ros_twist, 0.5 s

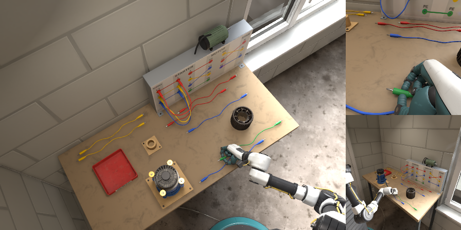R 420 -349 1, 32 43 -84, 80 -60 0, 0, tips 18 35 106, 19 56 108, 6 44 69, -10 40 61, -21 40 56. Base. Camera 385 51 1418, 25 -31 -92, -84 -54 -5

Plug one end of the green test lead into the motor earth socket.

twist: {linear: {x: 0.030, y: -0.076, z: 0.170}, angular: {x: -0.14, y: -0.26, z: -0.61}}
gripper: {position: 0.000}
thumb: {thumb_x: -0.001, thumb_y: -0.011, thumb_z: 0.006}
index: {index_x: -0.001, index_y: 0.009, index_z: 0.008}
middle: {middle_x: 0.000, middle_y: 0.000, middle_z: -0.010}
ring: {ring_x: 0.000, ring_y: 0.002, ring_z: -0.008}
little: {little_x: -0.001, little_y: 0.000, little_z: -0.005}
cmd_vel: {linear: {x: 0.000, y: 0.000}, angular: {z: 0.000}}
